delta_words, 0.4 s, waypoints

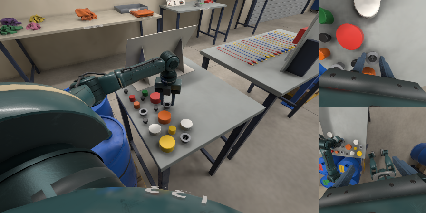R 212 15 242, 0 100 0, 77 0 -64, 110. L 36 461 508, 0 100 0, 98 0 -18, 39. Base. Head 40 44. Camera 493, 0 69 72, 100 0 0

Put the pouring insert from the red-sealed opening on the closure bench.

R right 0 L down 1 tipaway 0 open 13 B500500500 E497498
